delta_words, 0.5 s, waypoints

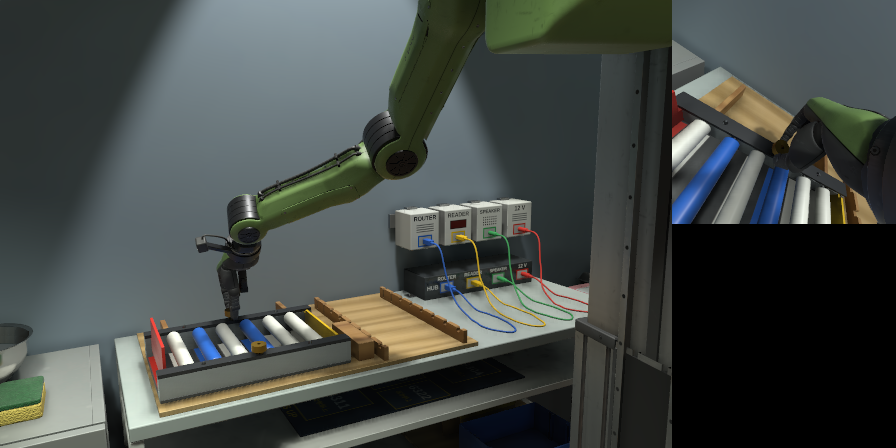R -214 358 1059, 0 100 0, -39 0 92, 10, tips 15 30 125, 16 65 125, 7 45 70, -10 41 62. Base. Camera 437, 0 18 98, 100 3 0

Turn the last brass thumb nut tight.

R up 1 near 1 tipaway 0 open 6t494497500i506504500m500500499r500500500 B500500500
